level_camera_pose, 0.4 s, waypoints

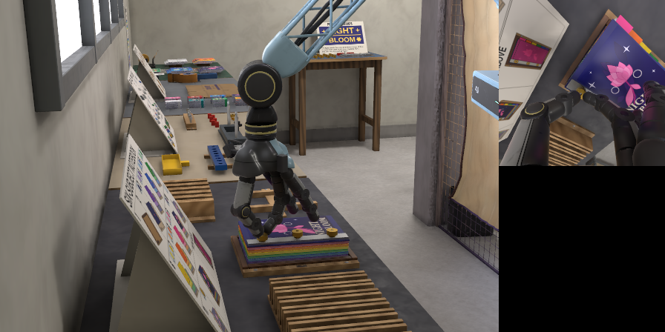R 17 438 1196, 0 100 0, 76 0 65, 2, tips 0 -14 173, 30 111 168, 0 11 175, -30 110 169. Camera 526, -1 26 97, 100 2 0
R504610549500600500576500565002t500500500i500500500m500500500r500500500

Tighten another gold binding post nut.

R504610549500600499515501599026t500489503i500513489m500511503r500515488
